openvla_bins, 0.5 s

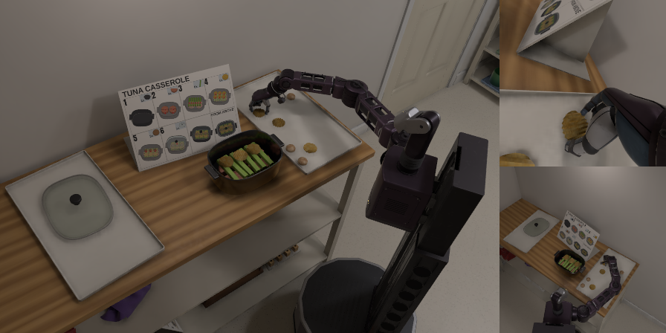R 36 -229 2070, -7 67 74, -98 -18 6, 33, tips 12 6 105, 13 65 105, 5 37 55, -8 34 50, -18 33 45. Base. Camera 1398, 6 -67 -74

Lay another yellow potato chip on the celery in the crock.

127 109 87 128 124 123 57 128 125 128 128 131 128 128 128 131 128 128 130 127 129 130 128 128 128
